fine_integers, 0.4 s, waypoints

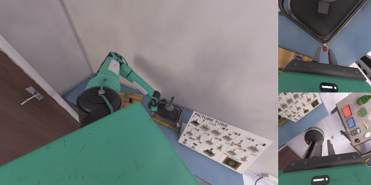R 455 -292 538, 1 0 -100, 17 -99 0, 18. L 427 390 110, 1 0 -100, -50 -87 0, 26. Base. Head 59 47. Camera 97 69 843, 35 59 -73, 86 -52 0
45496,-29172,53842,31263,2692,87,1793,42726,39043,10974,-30322,8157,-117,2554,0,0,0,10296,8193

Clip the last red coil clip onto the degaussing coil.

45359,-29179,53890,31272,2696,102,1793,42285,44719,13217,-30217,8777,-493,2554,9,-7,0,10269,8194
